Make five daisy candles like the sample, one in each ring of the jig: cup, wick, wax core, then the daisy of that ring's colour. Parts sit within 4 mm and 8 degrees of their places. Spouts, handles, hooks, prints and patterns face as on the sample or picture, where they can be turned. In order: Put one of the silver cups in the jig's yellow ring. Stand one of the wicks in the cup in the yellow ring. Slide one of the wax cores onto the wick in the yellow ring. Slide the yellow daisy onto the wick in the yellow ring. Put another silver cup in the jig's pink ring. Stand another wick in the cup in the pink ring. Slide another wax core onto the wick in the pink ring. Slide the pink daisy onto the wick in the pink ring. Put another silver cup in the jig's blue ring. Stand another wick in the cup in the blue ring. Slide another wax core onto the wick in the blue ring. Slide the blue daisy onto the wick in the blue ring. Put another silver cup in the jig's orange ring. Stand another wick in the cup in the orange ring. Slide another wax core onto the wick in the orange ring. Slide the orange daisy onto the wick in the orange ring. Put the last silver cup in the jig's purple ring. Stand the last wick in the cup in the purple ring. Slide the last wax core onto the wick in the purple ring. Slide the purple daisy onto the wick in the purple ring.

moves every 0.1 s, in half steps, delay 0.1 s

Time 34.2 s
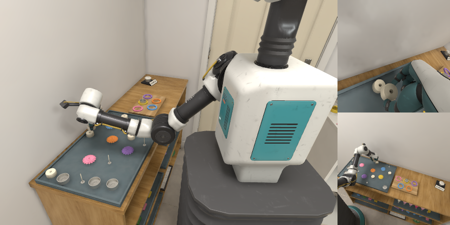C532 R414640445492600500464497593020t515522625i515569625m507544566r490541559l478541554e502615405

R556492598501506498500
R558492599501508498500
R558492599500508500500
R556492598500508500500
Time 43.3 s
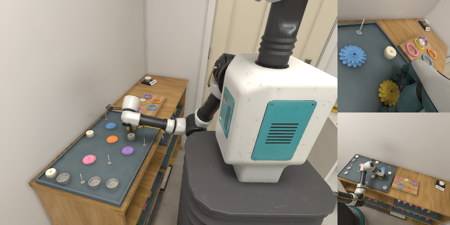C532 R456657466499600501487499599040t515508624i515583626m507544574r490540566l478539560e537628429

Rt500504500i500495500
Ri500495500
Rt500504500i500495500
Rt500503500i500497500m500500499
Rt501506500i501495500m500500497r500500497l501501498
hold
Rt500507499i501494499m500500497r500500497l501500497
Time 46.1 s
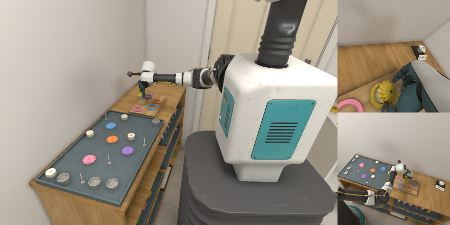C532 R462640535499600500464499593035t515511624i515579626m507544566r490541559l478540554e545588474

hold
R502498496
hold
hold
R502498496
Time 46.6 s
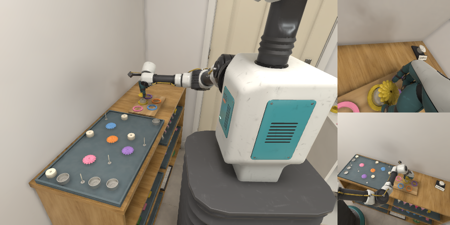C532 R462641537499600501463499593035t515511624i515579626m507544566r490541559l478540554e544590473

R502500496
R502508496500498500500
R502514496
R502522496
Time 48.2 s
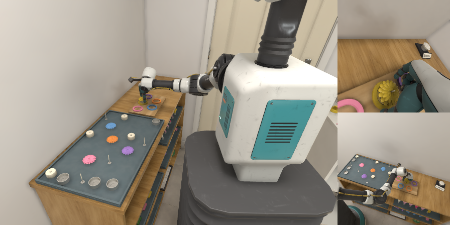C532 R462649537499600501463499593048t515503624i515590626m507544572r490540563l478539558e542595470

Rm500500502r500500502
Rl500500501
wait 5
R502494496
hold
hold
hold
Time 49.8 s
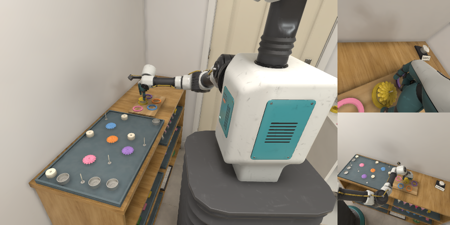C532 R461644534499600501459499591041t515508625i515585626m507544574r490540566l479539560e545591473

R474490400500460500500t500502500m499500500r499500500l501500500
R473496397500458500500t500507499i501491499m500500499l500500499
R474496400499460502500t501519497i502480496m500500497r500501498l500500498
R474496400497460501500t500499500i500501500m500500501r500500501l500500501
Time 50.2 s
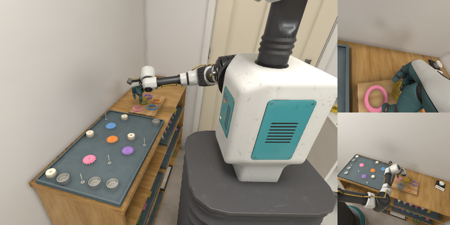C532 R456642515499600502436498577031t515515624i515578626m506544574r490540565l479539559e552584477

R476496401498460499500t500495501i499507501m500500501l500500501
R476496401500458500500m500500502
R476496401500458500500t500496500
R478496402500460500500
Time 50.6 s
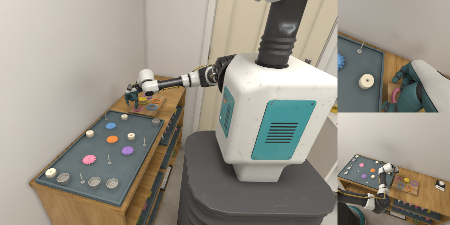C532 R452642497499600501419499559029t515517624i515577626m506543574r490540566l478539560e554586476

R479496400498460499500
R480496398499460502500
R481498401499460502500
R482498399500460500500
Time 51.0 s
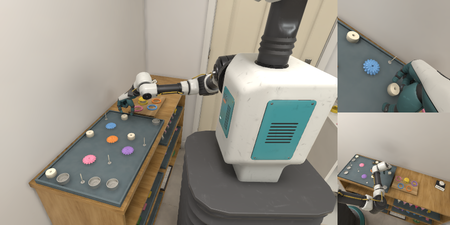C532 R447642475498600501405498530032t515514624i515579626m506543574r490540566l478539560e552596470

R482496399500458500500
R482496397500458500500
R485498401500460500500
R486496399498460499500
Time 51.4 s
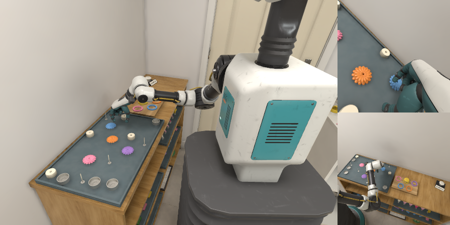C532 R444642457498600500400498505032t515514624i515579626m506543574r490540566l478539560e548610459

R486496399498460499500
R486496399500460500500
R489498398500458500500
R490496399500458500500
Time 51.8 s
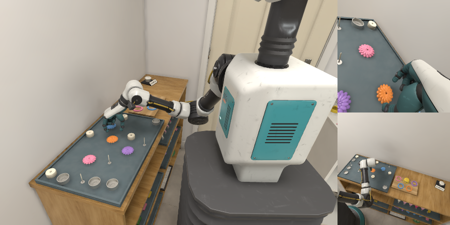C532 R441642434498600499404498474032t515514624i515579626m506543574r490540566l478539560e539621444

R490496399500460500500
R490496399500460500500
R493496398500460500500
R493496398500460500500
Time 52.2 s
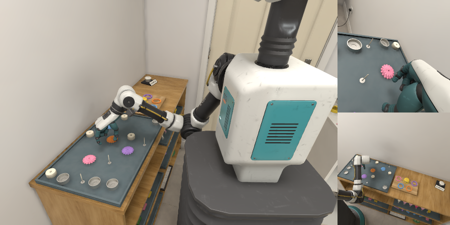C532 R439642414499600499415498447032t515514624i515579626m506543574r490540566l478539560e530627424

R496496397500460500500
R496496397498460499500
R496496397499460502500
R498496403500462500500
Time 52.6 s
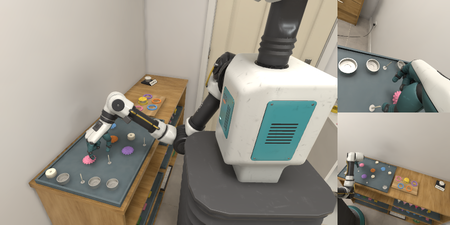C532 R438641393499600499433498425032t515514624i515579626m506543574r490540566l478539560e522628404

R500496411500464500500
R501496431500472500500
R501496453500482500500
R502498479
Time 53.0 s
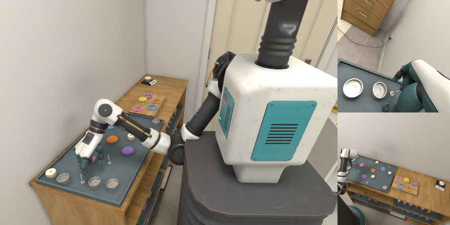C532 R437641375499600498454498411032t515514624i515579626m506544574r490540566l478539560e517625388

hold
R501496498499500502500
R501496498
hold
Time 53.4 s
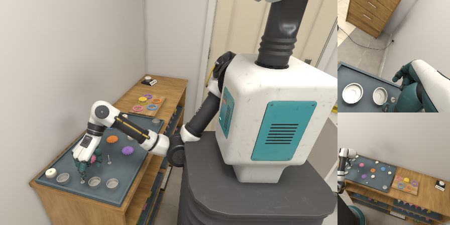C532 R437641373499600498457498410032t515514624i515579626m506544574r490540566l478539560e517624386

R501510498
R501534498
R503552499
R503558499
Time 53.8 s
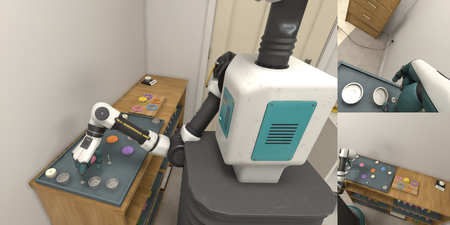C532 R437644373499600498457498410032t515514624i515579626m506544574r490540566l478539560e518624386

R501546498
R501530498
R502516496
hold
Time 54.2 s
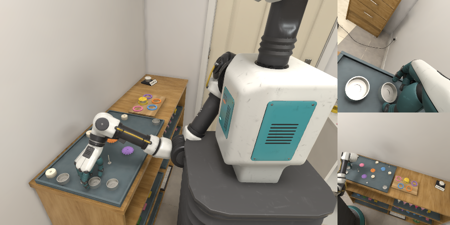C532 R437654373499600498457498410032t515514624i515579626m506544574r490540566l478539560e521626387

hold
R503496499
hold
Rt500506500i500495500
R501496498
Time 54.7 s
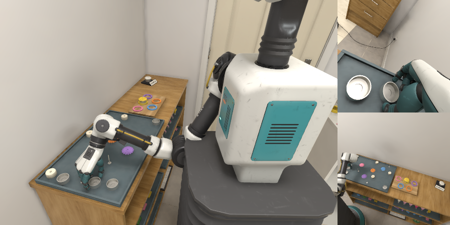C532 R437655373499600498457498410031t515514624i515579626m506544574r490540566l478539560e521626387

Ri500494500
Rt500504500i500494500
Rt500502500i500496499r500500499
Rm500500498r500500498l501500498
Rm500500497r500500497
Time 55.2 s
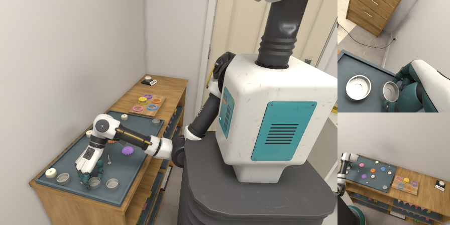C532 R437655373499600498457498410025t515519624i515573626m506543574r490540566l478539560e521626387

Rl501500498
Rm500500498r500501498
hold
hold
R502480501
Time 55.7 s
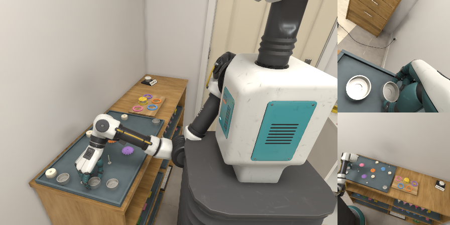C532 R437655373499600498457498410025t515519625i515573625m506544571r490541563l479539557e521626387

R504464511500502500500
R507448539500506500500
R513446572500512500500
R515446595500516500500
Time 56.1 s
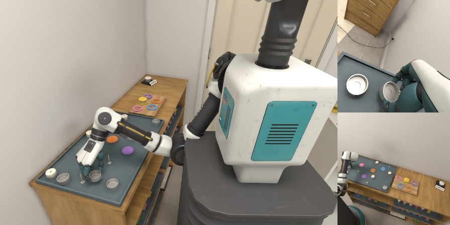C532 R438648378499600498454498411025t515519625i515573625m506544571r490541563l479539557e520626390

R518452606500516500500
R519466608500516500500
R520480611500518500500
R518492615501520498500
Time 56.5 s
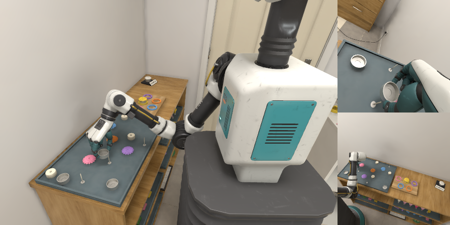C532 R441640400498600498444497417025t515519625i515573625m506544571r490541563l479539557e523627413

R518496615500518500500
R518498615500518500500
R520498615500518500500
R518498615500520500500
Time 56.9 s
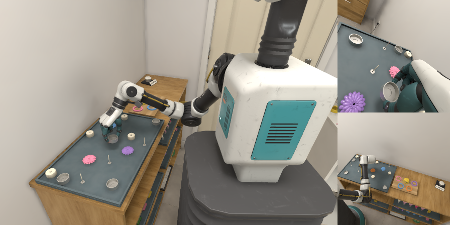C532 R444640421498600498435498424025t515519625i515573625m506544571r490541563l479539557e533620442

R518498616500520500500
R518498616500520500500
R519498617500518500500
R518498615502518501500
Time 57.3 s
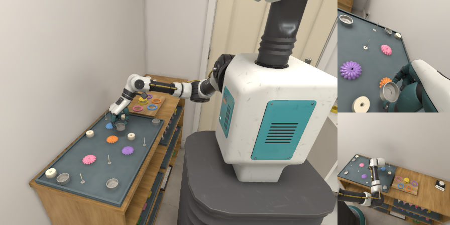C532 R448640447499600498424498435025t515519625i515573625m506544571r490541563l479539557e543602466

R518498615502518501500
R518498615502520501500
R518496616500520500500
R518496616500518500500
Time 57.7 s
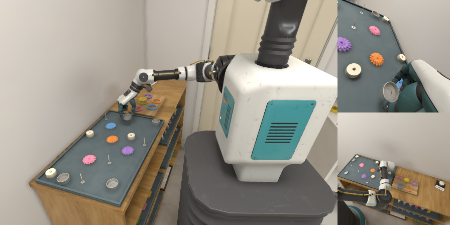C532 R451641471498600499416498446025t515519625i515573625m506544571r490541563l479539557e549580478

R518500615500518500500
R518508615503518499500
R518516610503518499500
R518524606500518500500
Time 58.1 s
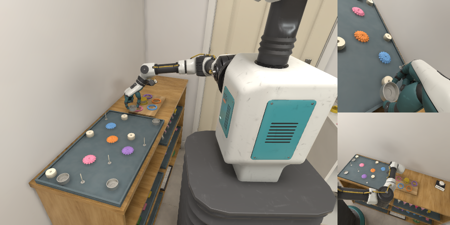C532 R454642496498600499410498457025t515519625i515573625m506544571r490541563l479539557e548573480

R518530594500516500500
R513528567500512500500
R507520539503506499500
R504508518503504499500
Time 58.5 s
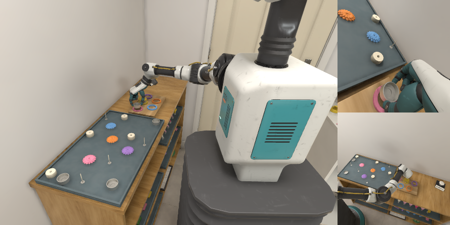C532 R456647512498600498406497466025t515519625i515573625m506544571r490541563l479539557e542583476

hold
R502496496
hold
hold
hold
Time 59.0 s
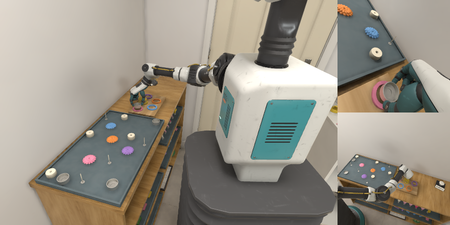C532 R457649515498600499406498467025t515519625i515573625m506544571r490541563l479539557e540585475

R503504495
R504514496
R504518496
R504512497i500499500l500500499
R502504496t500501500l500500499
